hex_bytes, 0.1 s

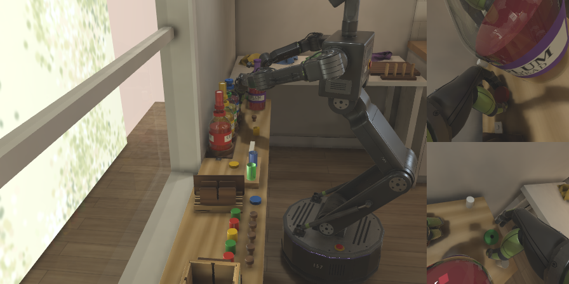R 190 763 2239, -8 98 -16, -52 9 85, 65, tips 15 7 124, 24 87 125, 6 87 125, -10 40 66, -21 40 59. L 106 808 2097, -19 98 -2, 12 1 -99, 39, tips 15 -18 125, 24 -72 126, 6 -72 125, -10 -41 66, -21 -39 60. Base. Camera 825, -2 44 90, 100 4 0

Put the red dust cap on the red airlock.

8008008008008008005258008008008008008008008008008008008008008008007E67FE781800800800A198008008008018177F6800800800800800800800800800800800800
